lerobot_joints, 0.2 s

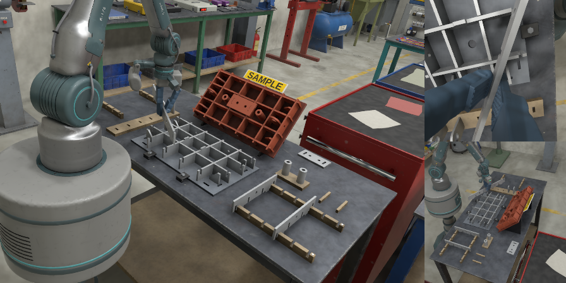R joints -1 22 127 1 30 -46, 449 7 129, 1 1 -100, -72 70 0, 6. Torso joints 255. Base. Camera -545 -656 692, 80 36 -49, 47 -88 12
{"j1.pos": -0.7, "j2.pos": 21.7, "j3.pos": 127.3, "j4.pos": 0.7, "j5.pos": 30.3, "j6.pos": -45.6, "grip.pos": 6, "t1.pos": 254.7, "forward.pos": 0.0, "left.pos": 0.0, "turn_left.pos": 0.0}

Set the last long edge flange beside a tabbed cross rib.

{"j1.pos": 4.5, "j2.pos": 18.9, "j3.pos": 131.7, "j4.pos": -0.4, "j5.pos": 29.0, "j6.pos": -58.7, "grip.pos": 0, "t1.pos": 254.9, "forward.pos": 0.1, "left.pos": 0.2, "turn_left.pos": 0.0}
